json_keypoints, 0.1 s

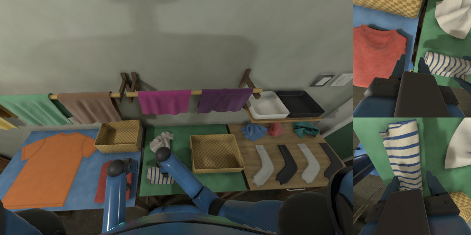R 372 44 858, 3 0 -100, 100 -1 3, 73. L 379 233 897, 34 -1 -94, 0 -100 1, 37. Base. Head -3 52. Camera 105 -4 1684, 62 -3 -78, -5 -100 0
{"right": {"points": [368.4, 44.4, 978.0, 325.9, 44.7, 856.5, 419.0, 43.4, 859.6]}, "left": {"points": [338.5, 234.1, 1009.6, 379.3, 205.0, 896.9, 379.4, 261.8, 896.6]}, "base": [0.0, 0.0, 0.000], "head": [-0.053, 0.900]}

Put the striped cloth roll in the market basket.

{"right": {"points": [374.6, 45.1, 962.4, 332.0, 46.1, 841.9, 420.1, 43.5, 843.0]}, "left": {"points": [338.7, 234.1, 1009.5, 379.5, 204.8, 896.8, 379.5, 262.2, 896.5]}, "base": [-0.1, 0.0, 0.000]}
